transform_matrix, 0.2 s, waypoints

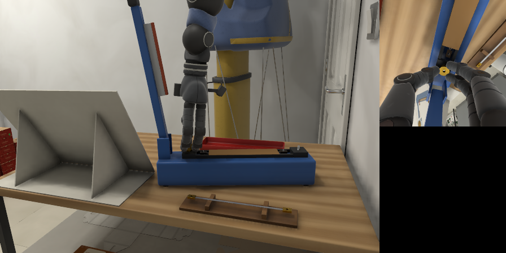R 254 -1002 108, -9 -9 -99, 70 -71 0, 13, tips 0 -18 176, 15 17 177, -15 17 177. Base. Camera 694 -1597 356, -57 78 -27, 81 58 -4
matrix: 0.707 0.702 -0.089 0.254 0.696 -0.712 -0.092 -1.002 -0.129 0.003 -0.992 0.108; gripper: 0.013; thumb: 0.000 -0.018 0.176; index: 0.015 0.017 0.177; middle: -0.015 0.017 0.177
base: 0.000 0.000 0.000

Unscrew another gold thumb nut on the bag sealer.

matrix: 0.387 0.921 -0.048 0.253 0.913 -0.390 -0.119 -1.003 -0.128 0.002 -0.992 0.108; gripper: 0.000; thumb: 0.000 -0.006 0.172; index: 0.015 0.010 0.174; middle: -0.015 0.011 0.175
